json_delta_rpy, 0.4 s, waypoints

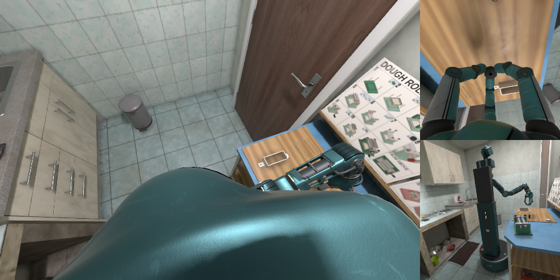R 72 -516 150, 0 0 -100, 71 71 0, 18, tips 0 -17 151, 15 9 151, -16 9 151. Base. Camera 93 -22 812, 45 -16 -88, -34 -94 0

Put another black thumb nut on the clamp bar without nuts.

{"arm": {"position": {"x": -1.0, "y": 0.0, "z": 0.1}, "rotation": {"roll": 0.0, "pitch": -0.1, "yaw": 0.0}, "grip": 0.02, "thumb": {"thumb_x": 0.0, "thumb_y": 10.4, "thumb_z": -5.3}, "index": {"index_x": -14.2, "index_y": -8.5, "index_z": -8.2}, "middle": {"middle_x": 14.0, "middle_y": -8.4, "middle_z": -7.4}}, "base": {"forward": -100.7, "left": -0.3, "turn_left": 0.3}}
